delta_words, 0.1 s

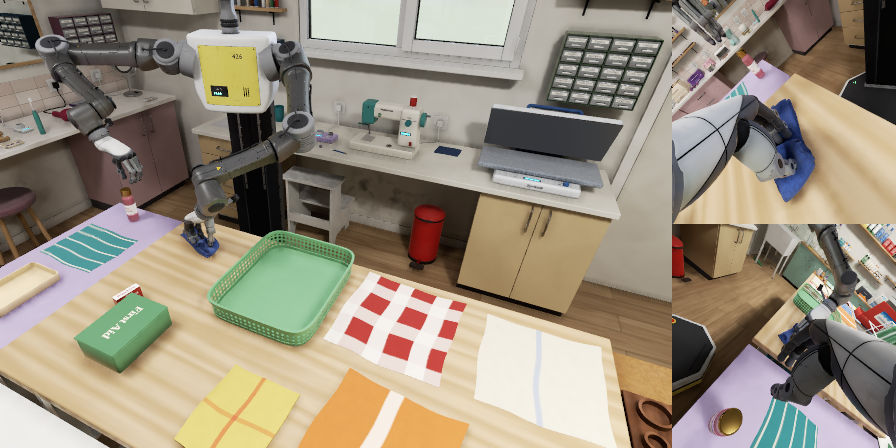R -715 626 1231, 1 100 0, 94 -1 -33, 37, tips 14 24 134, 25 77 135, 7 78 135, -11 78 131. L -424 770 1053, 3 100 -2, 82 -3 -57, 34, tips 14 -25 134, 25 -76 135, 7 -76 135, -11 -76 131. Base. Camera 1658, 1 55 83, 100 -2 0

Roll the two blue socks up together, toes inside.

R right 0 open 1t500500500i500500500m500500500r500500500 L away 1 tipaway 0 close 7t500493499i499504500m500503500r500505500 B500500500
